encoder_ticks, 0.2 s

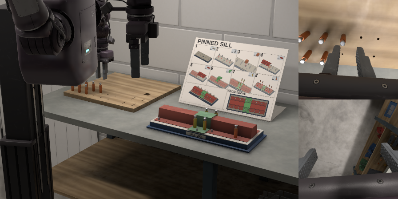R joints 1 137 27 126 -75 52 145, 349 -272 401, 0 0 -100, 0 100 0, 110. L joints 56 143 -110 110 -43 12 -57, -3 593 100, 0 0 -100, 91 -41 0, 27. Torso joints 809. Base. Camera 593 -1474 746, -17 93 -33, 98 18 -1
2060,3607,2359,3478,1194,2639,3694,110,2690,3679,798,3302,1554,2186,1397,27,809,0,0,2048

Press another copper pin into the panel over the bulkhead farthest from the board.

2061,3608,2359,3477,1193,2640,3693,110,2662,3653,766,3277,1611,2199,1402,27,809,0,0,2048
